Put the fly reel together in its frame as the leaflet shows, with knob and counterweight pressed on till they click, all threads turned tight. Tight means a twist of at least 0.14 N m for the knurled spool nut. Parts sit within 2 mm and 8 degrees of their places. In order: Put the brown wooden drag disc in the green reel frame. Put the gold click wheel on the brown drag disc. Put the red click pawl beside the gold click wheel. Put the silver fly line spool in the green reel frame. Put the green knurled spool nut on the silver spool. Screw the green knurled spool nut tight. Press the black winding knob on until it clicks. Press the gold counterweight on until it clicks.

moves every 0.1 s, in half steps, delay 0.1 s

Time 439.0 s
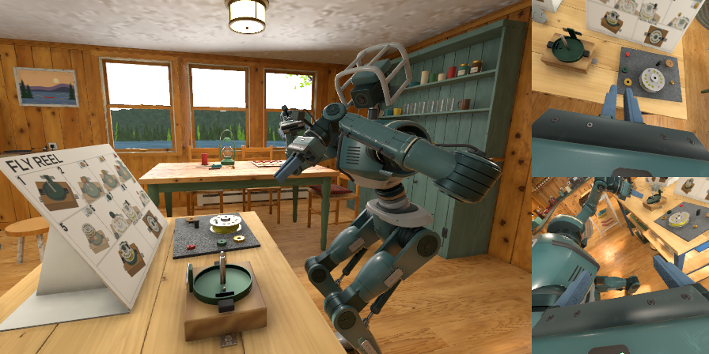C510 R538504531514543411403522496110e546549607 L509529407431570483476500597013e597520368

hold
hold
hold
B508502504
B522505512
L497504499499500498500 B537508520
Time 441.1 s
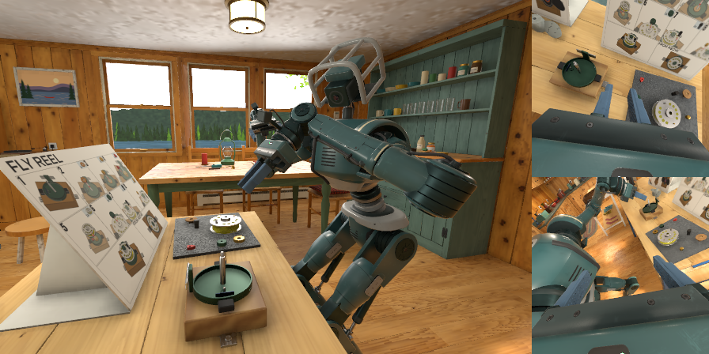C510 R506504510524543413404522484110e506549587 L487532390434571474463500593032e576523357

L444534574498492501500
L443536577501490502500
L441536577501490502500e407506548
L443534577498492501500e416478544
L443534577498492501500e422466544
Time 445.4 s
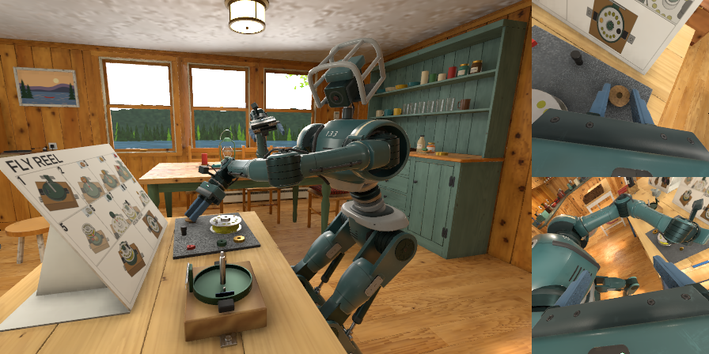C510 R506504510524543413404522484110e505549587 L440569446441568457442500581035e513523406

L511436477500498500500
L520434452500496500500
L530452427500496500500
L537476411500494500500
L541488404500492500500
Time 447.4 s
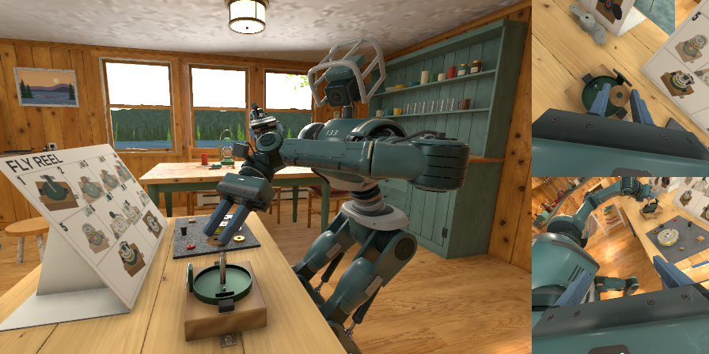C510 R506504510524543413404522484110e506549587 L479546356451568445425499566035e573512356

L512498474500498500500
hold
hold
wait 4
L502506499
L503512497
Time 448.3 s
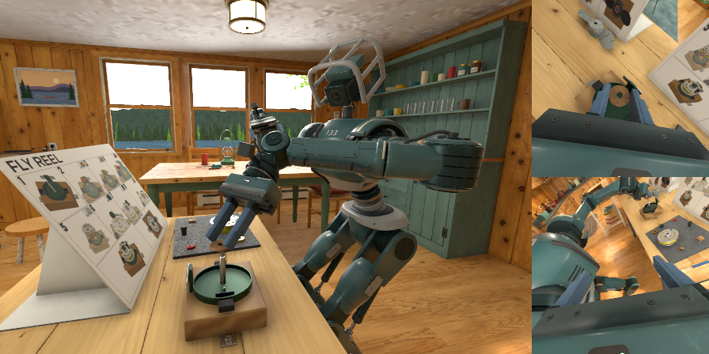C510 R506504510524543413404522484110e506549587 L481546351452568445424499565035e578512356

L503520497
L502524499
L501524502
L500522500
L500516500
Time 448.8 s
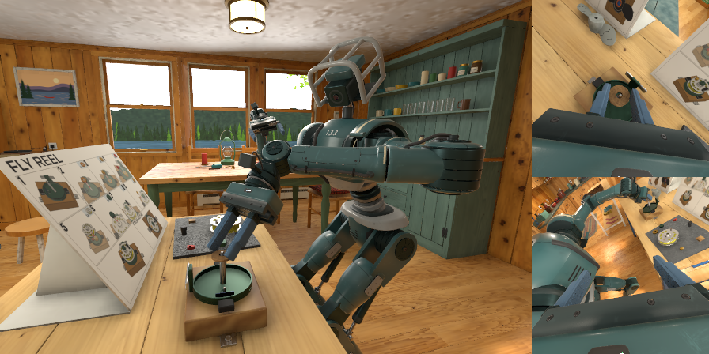C510 R506504510524543413404522484110e506549587 L481551351452568445424499565035e579513356

hold
hold
hold
L499516498
L499532498
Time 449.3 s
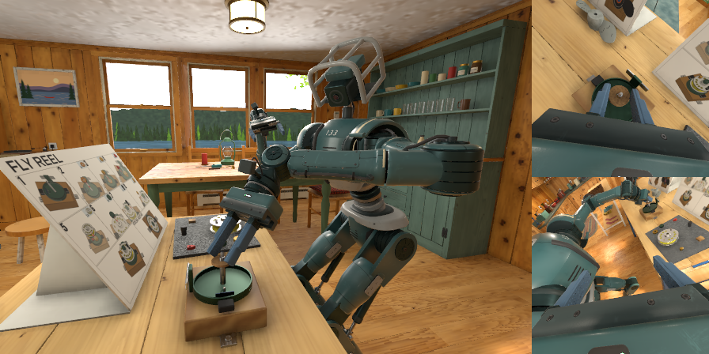C510 R506504511524543413404522484110e506549587 L481553351452568445424499565035e579514356

L499542498
L499542498
L499532498
L499522498
L499512498
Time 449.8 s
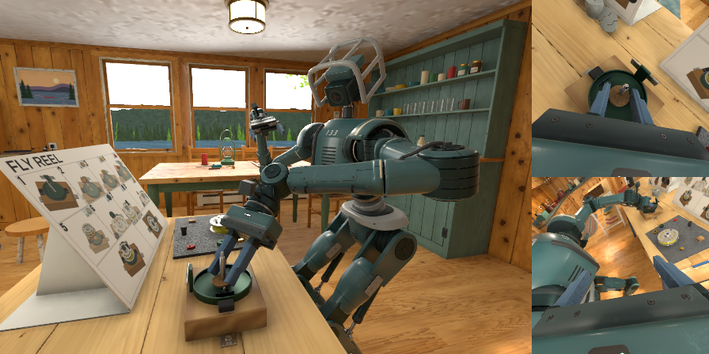C510 R506504511524543413404522484110e506549587 L481563351452568445424499565035e578516356

hold
hold
L499504498500500500511
hold
hold
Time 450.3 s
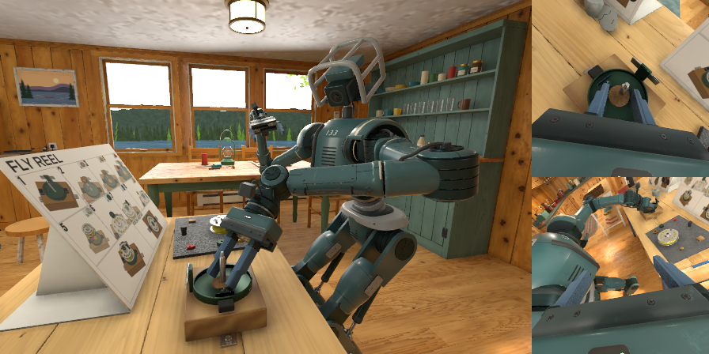C510 R506504511524543413404522484110e506549587 L481563351452568445424499565043e578516356

hold
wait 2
L506486504
L513464512
L517440528
L518434542500502500500
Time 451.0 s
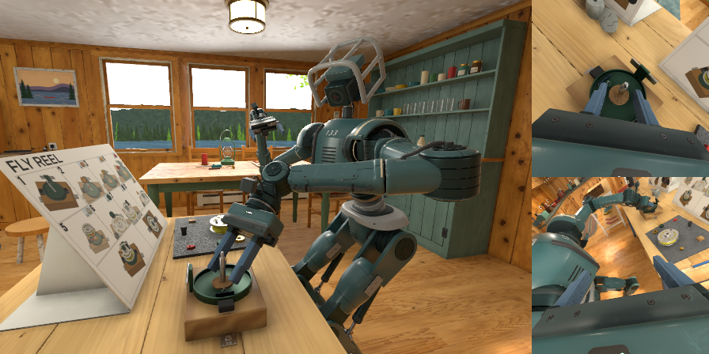C510 R506504510524543413404522484110e506549587 L482560352452568445424499565046e579516356

L514454565501506497500
L508482585503510497500e475490501
L501504596505512496500e463494503
L500514596504512494500e453498507
L500520596504512494500e446502509
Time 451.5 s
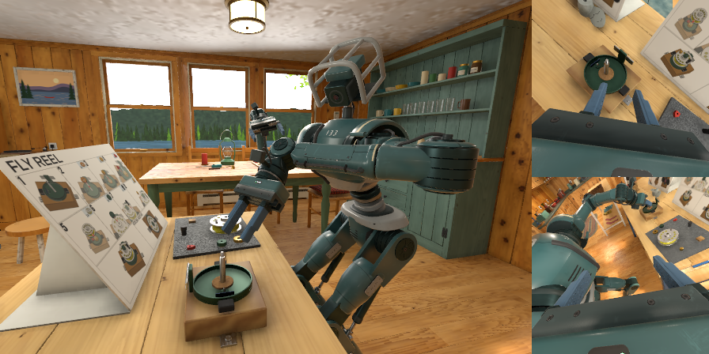C510 R506504510524543413404522484110e506549587 L485551371450570449429499570046e575513356

L498522597505512496500e445504512
L498520597505512496500e440508516
L500520596504512494500e435506520
L501520594504512494500e434506524
L500518585505512496500
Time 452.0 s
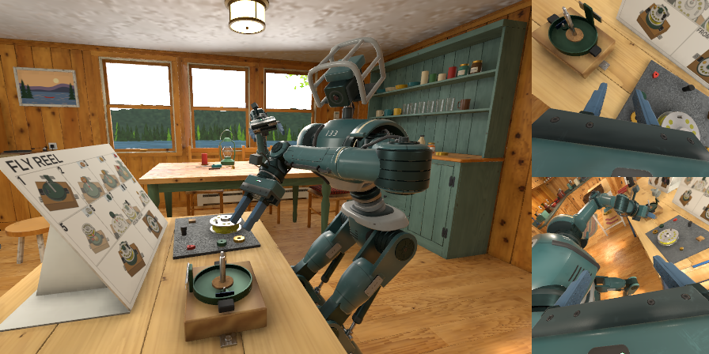C510 R506504510524543413404522484110e506549587 L485556398448574458437500578046e559514360

L500514568503510497500
L498510548501506497500
L498506524
L500502506
hold
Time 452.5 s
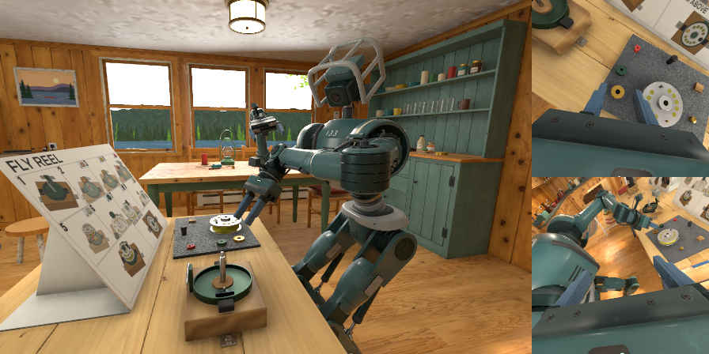C510 R506504511524543413404522484110e506549587 L485559413447576463443500582046e547516366

L500500500
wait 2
L496512495
L491526493
L490534491
L490536491502502499500
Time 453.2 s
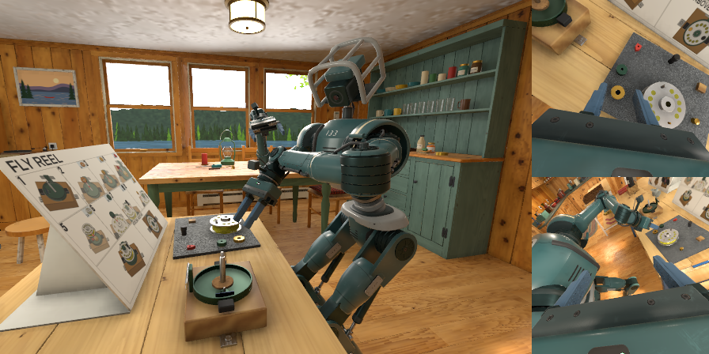C510 R506504510524543413404522484110e506549587 L484562413447576463443499582046e547517365

L493530494
L499524496500500500500
L499514498
hold
hold
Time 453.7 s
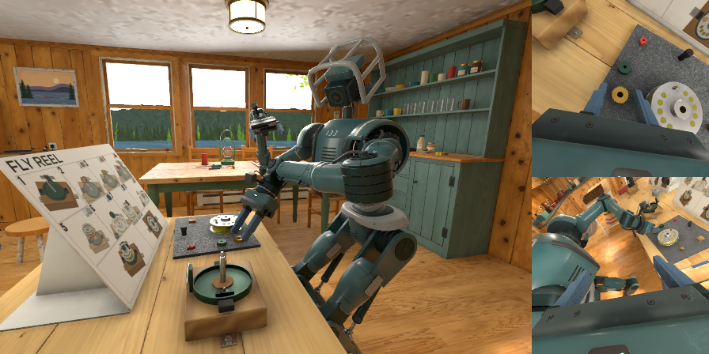C510 R506504510524543413404522484110e506549587 L483569411447577464443499582046e548521365

hold
L500500500500500500460
L500500500500500500460
L500500500500500500460
L500500500500500500463
hold
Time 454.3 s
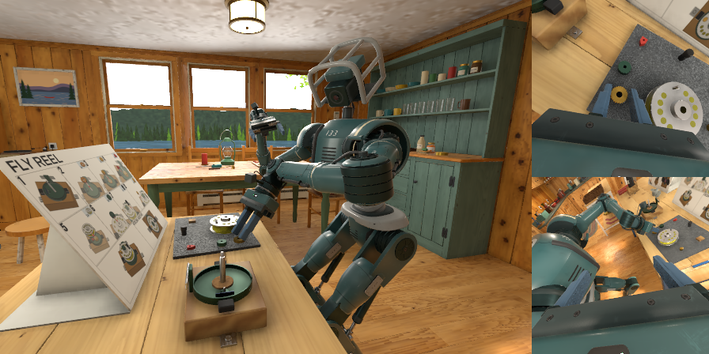C510 R506504510524543413404522484110e506549587 L483569411447577464443499582025e548521365

hold
L500500500
hold
hold
hold
L500500500500500500540
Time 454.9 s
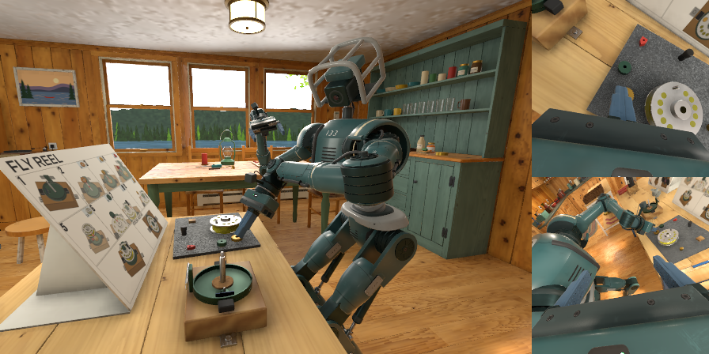C510 R506504510524543413404522484110e506549587 L483569411447577464443499582000e548521365

L500500500500500500540
L500500500500500500540
L500500500500500500535
hold
hold
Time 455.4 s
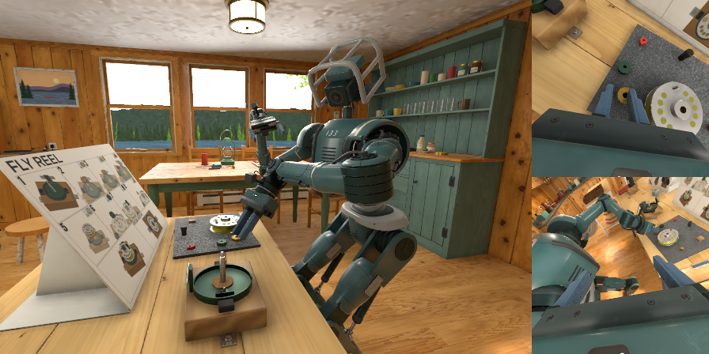C510 R506504510524543413404522484110e506549587 L483569411447577464443499582030e548521365

hold
hold
L500492500
L500480500
L503466503e497476499
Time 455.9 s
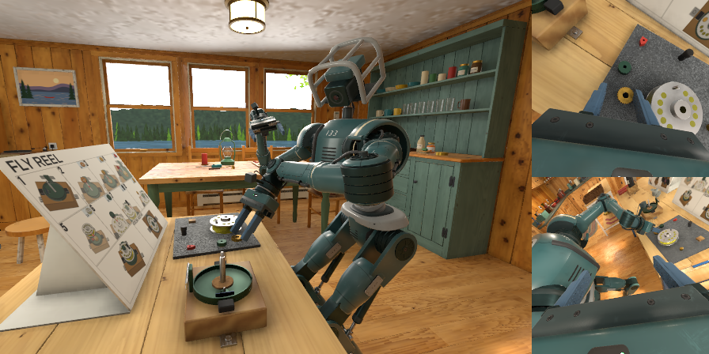C510 R506504510524543413404522484110e506549587 L483569411447577464443499582047e548521365

L509456507e499474496
L512458508
L514470510
L511482507
hold
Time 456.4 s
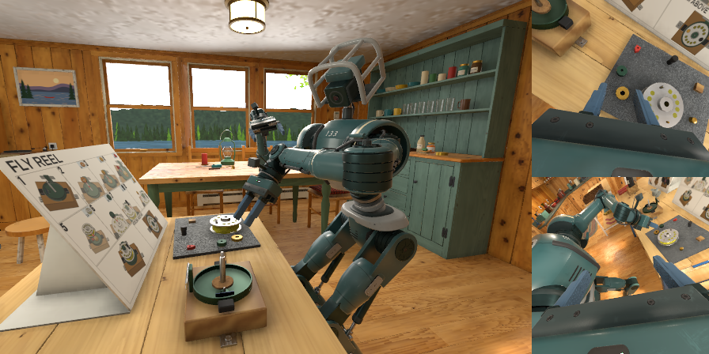C510 R506504510524543413404522484110e506549587 L485559413447577464443499582047e548516365

hold
L500500500
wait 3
L492514501
L483528500
L480538499
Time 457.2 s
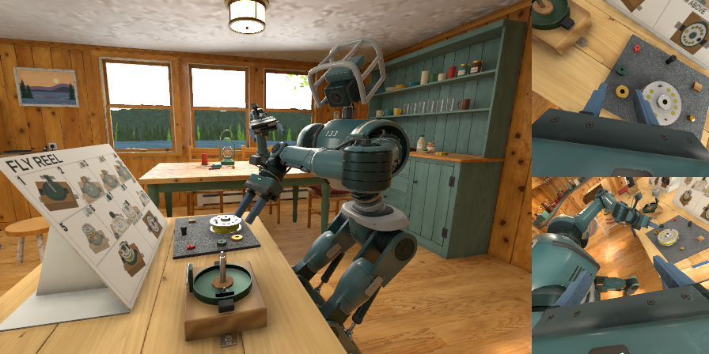C510 R506504510524543413404522484110e506549587 L485559413447577464443499582047e548516365

L480540499
L487536500501500502500
L494528500
hold
L500504500
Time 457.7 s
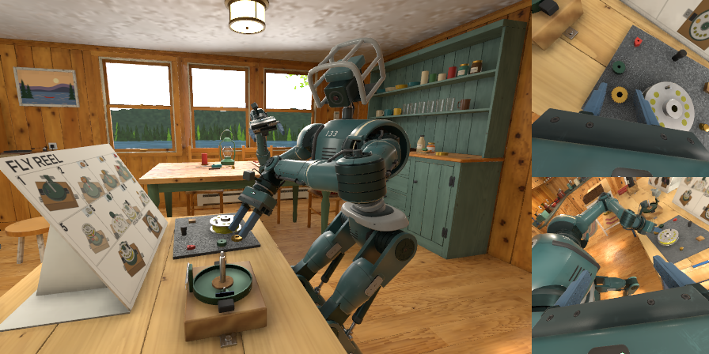C510 R506504510524543413404522484110e505549587 L481569413446576464443499582047e546521367

hold
hold
L500500500500500500460
L500500500500500500460
L500500500500500500460
L500500500500500500465
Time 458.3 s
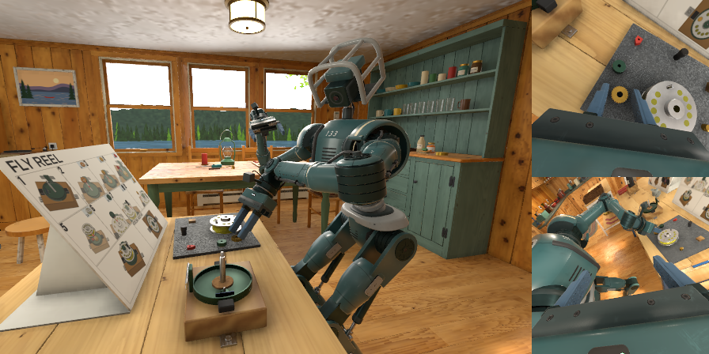C510 R506504510524543413404522484110e506549587 L481569413446576464443499582035e546521367

hold
hold
hold
hold
hold
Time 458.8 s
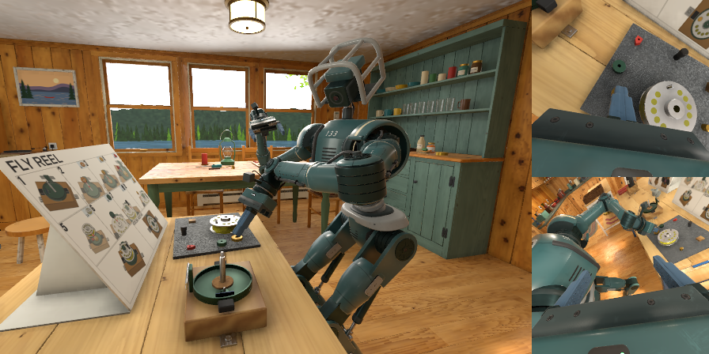C510 R506504510524543413404522484110e506549587 L481569413446576464443499582000e546521367

hold
L500500500500500500540
L500500500500500500540
L500500500500500500540
L500500500500500500539
hold
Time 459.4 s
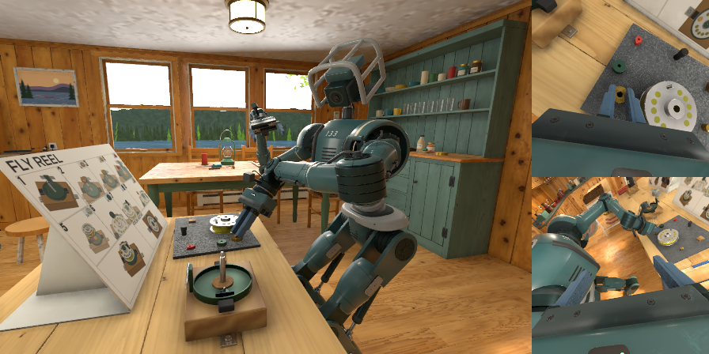C510 R506504510524543413404522484110e506549587 L481569413446576464443499582022e546521367

hold
hold
hold
L500492500
L500480500
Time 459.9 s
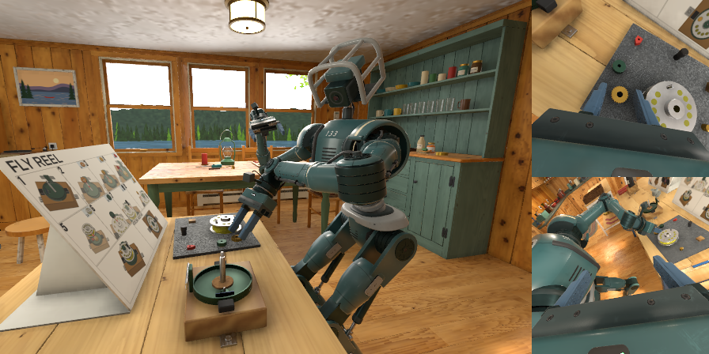C510 R506504510524543413404522484110e506549587 L481569413446576464443499582047e546521367

L503468501
L508462504
L512466508e496480501
L514474510e496482501
L512488508
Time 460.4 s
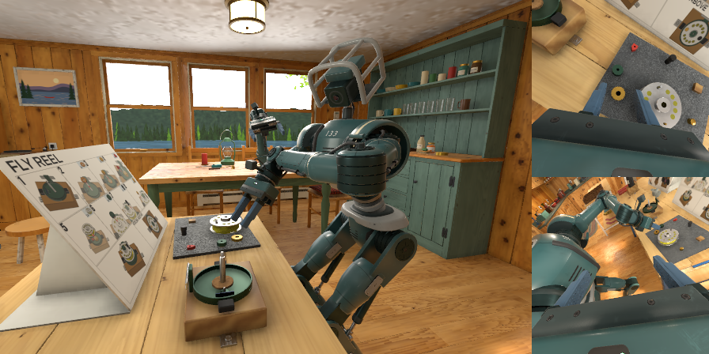C510 R506504510524543413404522484110e506549587 L483561414446576464443499582047e546517366

L506496504
hold
hold
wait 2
L497498499500516500500
L497498497500532500500
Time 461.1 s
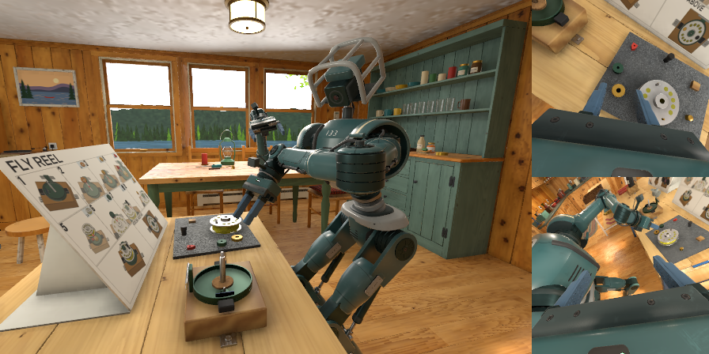C510 R506504510524543413404522484110e506549587 L484560415446576465444499583047e545516367

L498498494500548500500
L500500496500562500500
L500500496500566500500
L500498496500562500500
L500498496500550500500
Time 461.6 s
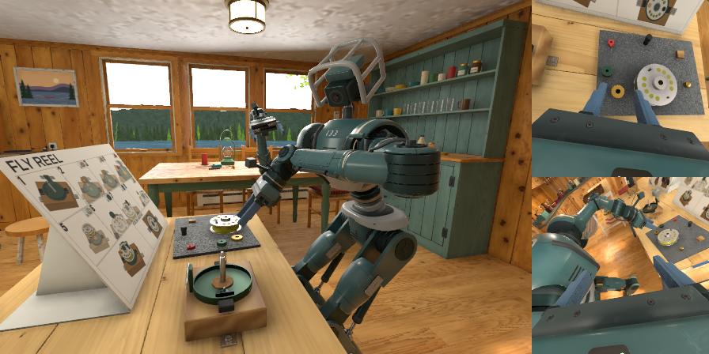C510 R506504510524543413404522484110e506549587 L484559414436577495492499600047e564515358

L501498497500536500500
L500500500500518500500
L500500500
hold
L500500500500500500500
L500500500
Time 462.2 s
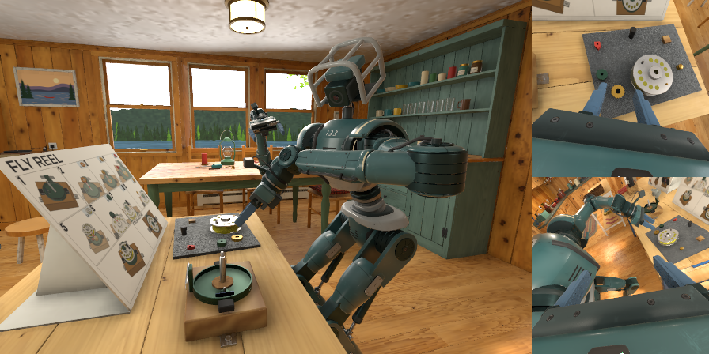C510 R506504510524543413404522484110e506549587 L484559414437577510514500599047e573515356

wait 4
L502500499
hold
hold
hold
L494516502
L488532502
L484540504e484506502
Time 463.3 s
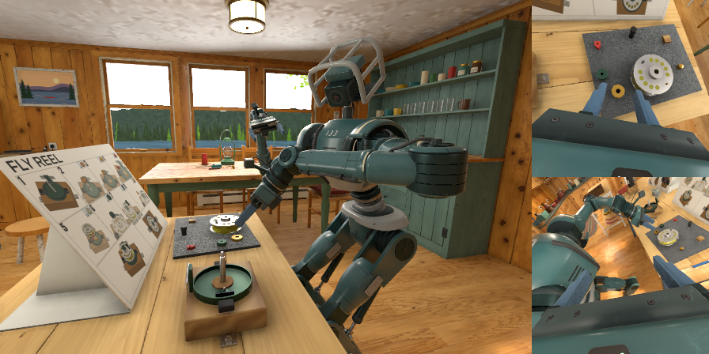C510 R506504510524543413404522484110e506549587 L484560414436577509514500599047e573515356

L485542501
L490536502
L496528500
L500514500
hold
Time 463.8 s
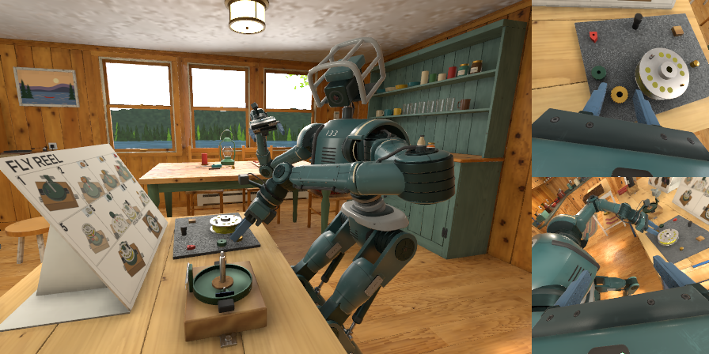C510 R506504510524543413404522484110e506549587 L481570414437577510514499599047e570518357

L500500500
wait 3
L500500500500500500460
L500500500500500500460
L500500500500500500460
L500500500500500500463
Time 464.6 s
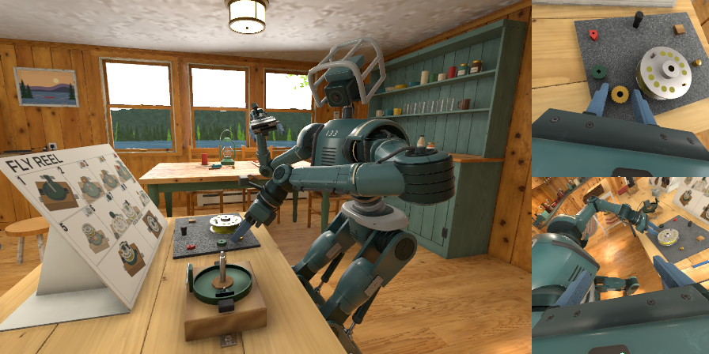C510 R506504510524543413404522484110e506549587 L481571414437577510514499599041e570518357

hold
hold
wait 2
L500478500
L499450498
L500426487500496500500
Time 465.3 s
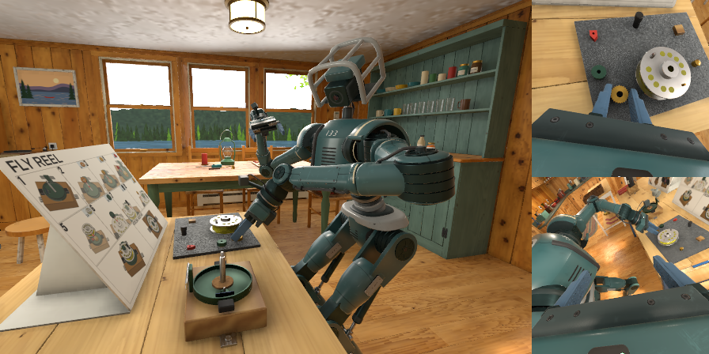C510 R506504510524543413404522484110e506549587 L481569414437577510514499599030e570517357

L500418470500490500500
L499436441500478500500
L500462413500468500500
L499482400500464500500
L500488397500462500500
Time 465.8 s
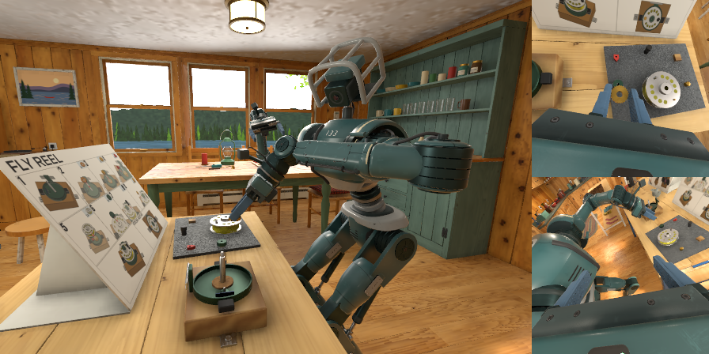C510 R506504511524543413404522484110e506549587 L481552402436577500499499600030e576513356

Re501500502 L501490399500462500500e527492498
L501488399500464500500
L500488397498464501500
L502490401498462501500
L502490403500464500500
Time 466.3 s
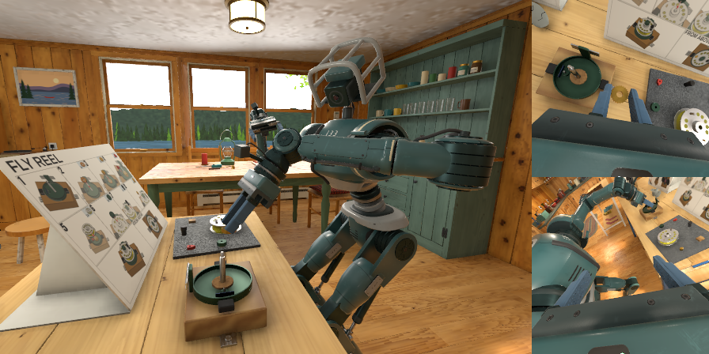C510 R506504510524543413404522484110e506549587 L481549374440577478465499594030e583512355

L504490407500466500500
L503492427500472500500
L501494451500482500500
L502496476498490501500
L502498493
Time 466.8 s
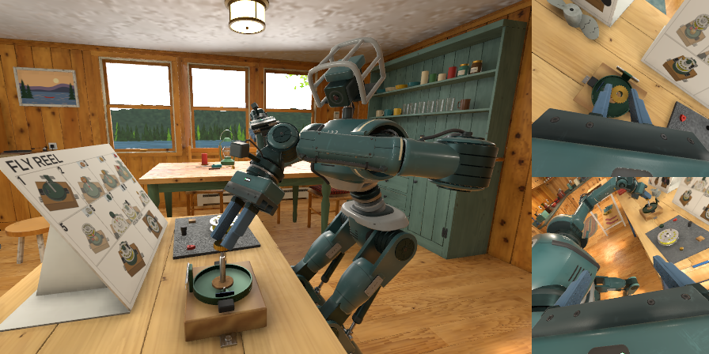C510 R506504510524543413404522484110e506549587 L481547352448577463440499580030e583512355

hold
hold
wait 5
L498498501
hold
hold
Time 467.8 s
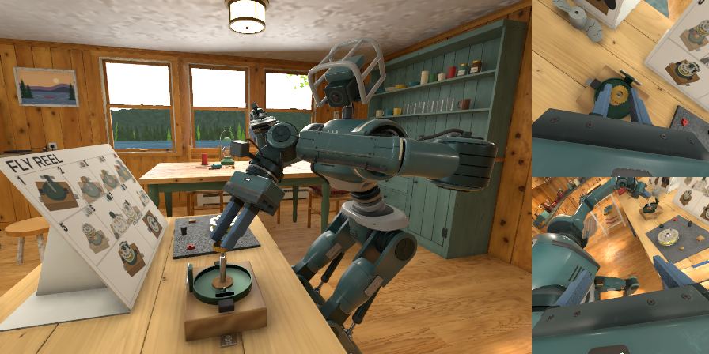C510 R506504510524543413404522484110e506549587 L481546351449576461439499579030e583512355

hold
L500502500499500498500
L497506499
L497514499
L500520500
L500524500
L500524500
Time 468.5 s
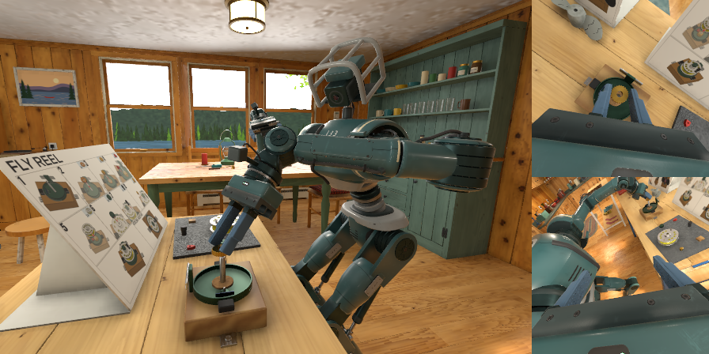C510 R506504510524543413404522484110e506549587 L481548351449577461439500579030e582512355

L500514500
hold
L500500500
hold
L500502500
L500516500
L499530498
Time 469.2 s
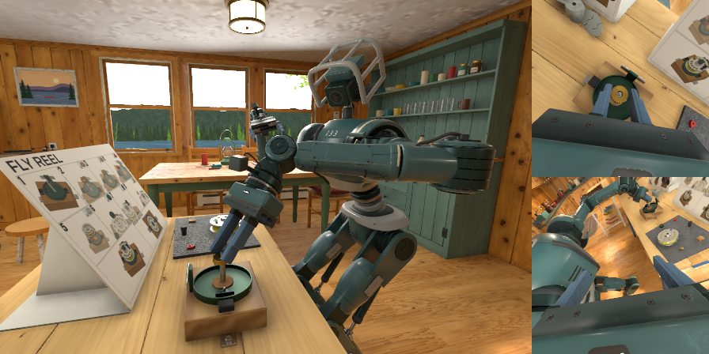C510 R506504510524543413404522484110e506549587 L481552351449577461439500579030e583513355

L497536499
L497534499
L497530499
L497520499
L497510499
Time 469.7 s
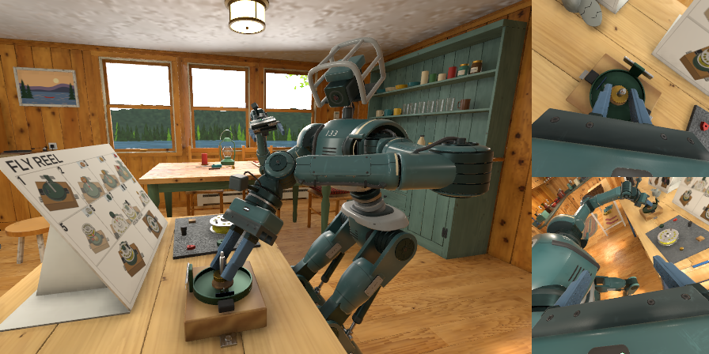C510 R506504511524543413404522484110e506549587 L481561351449577461439500579030e582515355

hold
hold
L497502499500500500510
hold
hold
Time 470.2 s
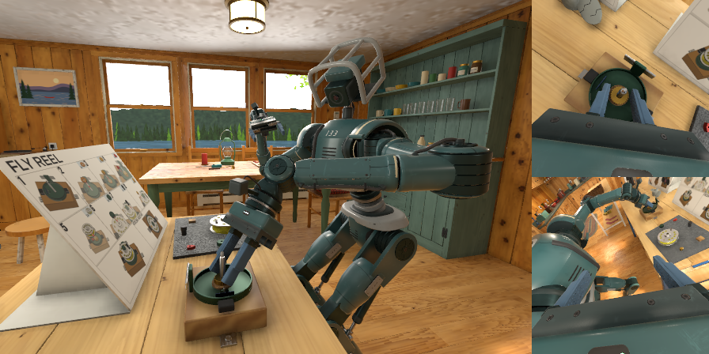C510 R506504510524543413404522484110e506549587 L481562351449577461439500579040e582515355

hold
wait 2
L508480505
L514460514502502499489
Re501500502 L513442529502504495500e504482499
L506440545505506490500
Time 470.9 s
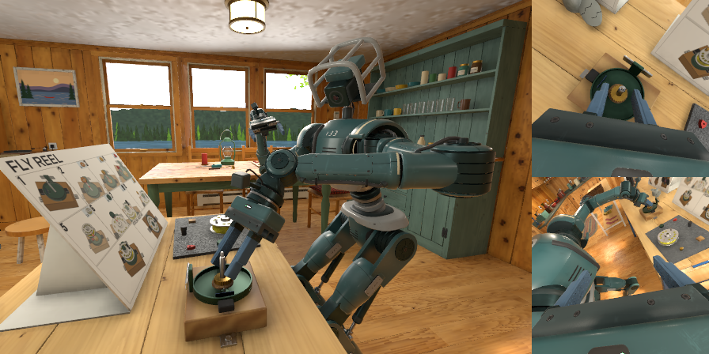C510 R506504510524543413404522484110e506549587 L482558353449577462439500580038e584514355

L484464561510512481500
L463498572514516474500
L451518574515518471500
L448522573515518471500
L450522572515518471500
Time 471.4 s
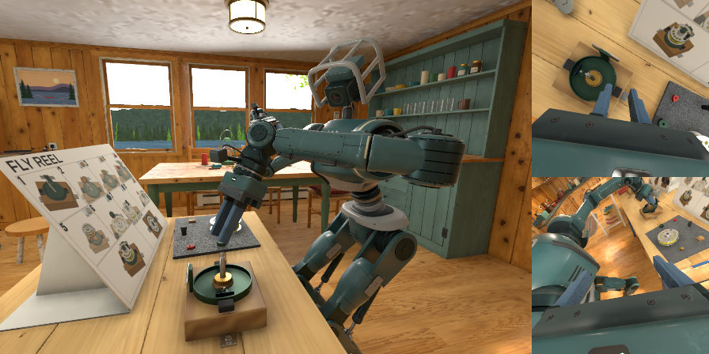C510 R506504510524543413404522484110e506549588 L477552369461589475449503586029e569511357

L450522572513520472500e407492537
Re499502496 L452522571514520474500e410492544
L452522571516518473500
L452520567514518474500
L457514563512516474500
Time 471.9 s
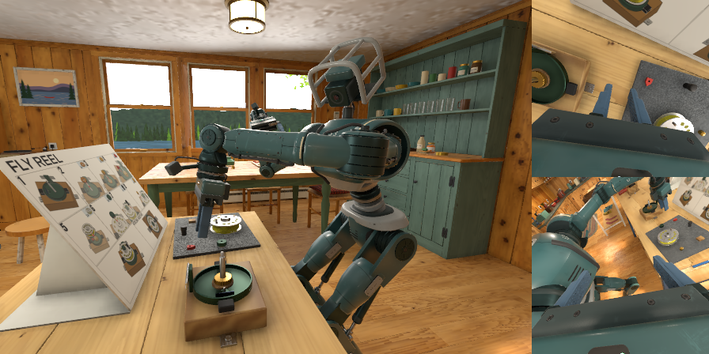C510 R506504510524543413404522484110e506549587 L463558389484598492466502594029e543510368

L468512550509512479500
L477510534508508486500
L487506518504504494500
hold
hold
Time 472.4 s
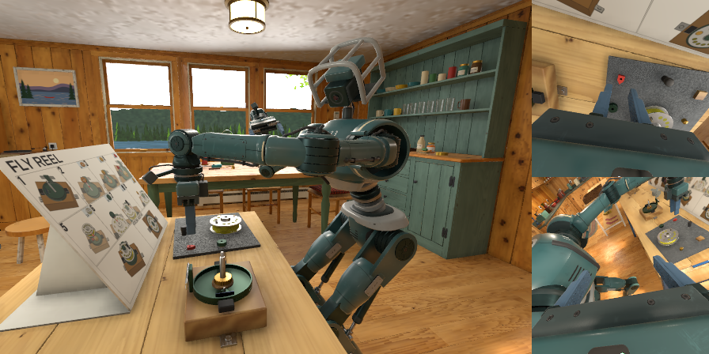C510 R506504510524543413404522484110e506549587 L455561400501600501476499597029e528510381

hold
hold
L499514498500502500500
L499530498
L499540498498502501500
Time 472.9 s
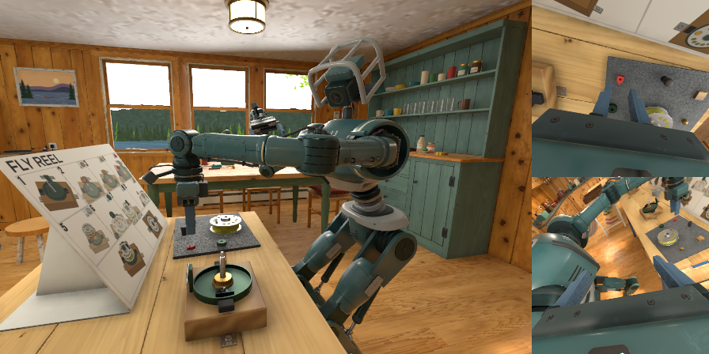C510 R506504511524543413404522484110e506549587 L455562400500600501477499597029e528511381

L499542498
L501536497498502501500
L501526497
L500514500
hold
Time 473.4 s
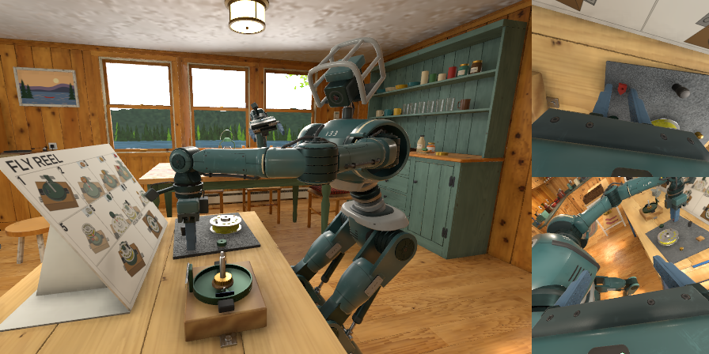C510 R506504510524543413404522484110e506549587 L455572400500600500478500598029e528515381

hold
L500500500
L500500500500500500470
hold
hold
hold
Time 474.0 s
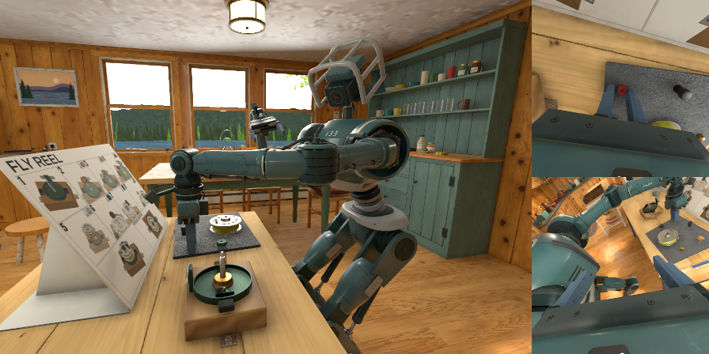C510 R506504510524543413404522484110e506549587 L455572400500600500478500598017e528515381

hold
hold
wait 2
L500476500
L500448500
L502420499
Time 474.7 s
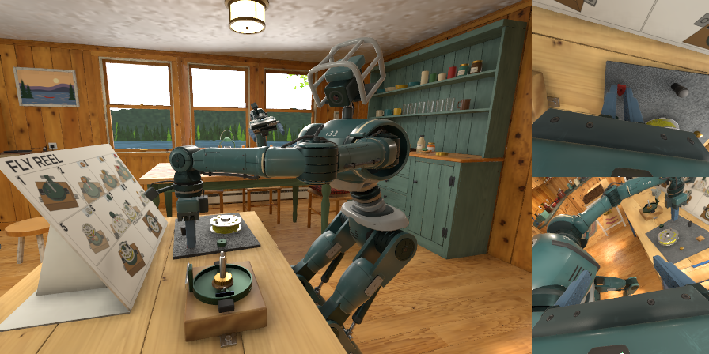C510 R506504510524543413404522484110e506549587 L455569400500600500478500598013e528515381

L504408494500494500500
L515416471502476499500
L527436445502458499500
L534462425499446498500
L539484421499440498500
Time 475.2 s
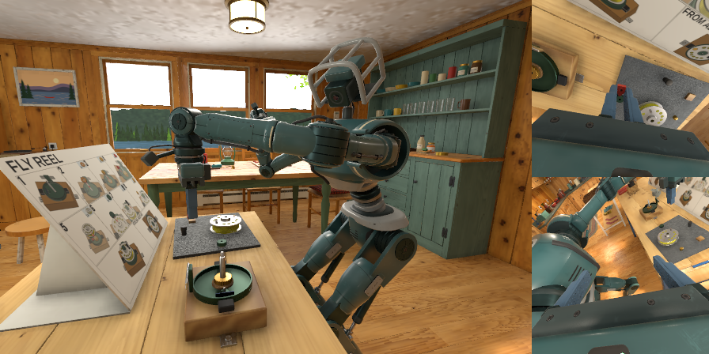C510 R506504510524543413404522484110e506549587 L459548391499600500457499590013e531506378

L540494419499436498500
L540494419500436500500
L540492419500438500500
L540494419500438500500
L538494420499438498500
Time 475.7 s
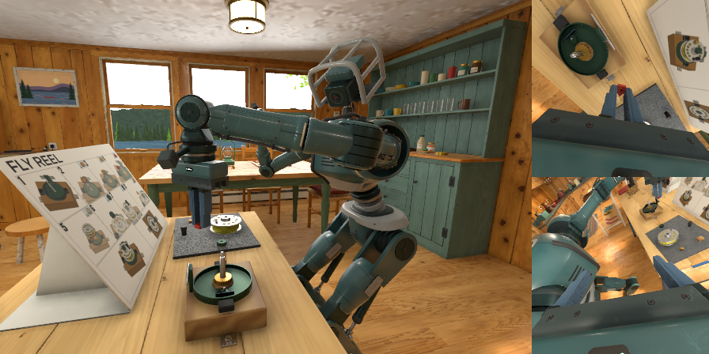C510 R506504510524543413404522484110e506549587 L470546369500600500413499550013e543505368

L540494419499438498500
L541502416497438499500
L541512416498440501500
L536536425500448500500
L531558433500458500500e527514488
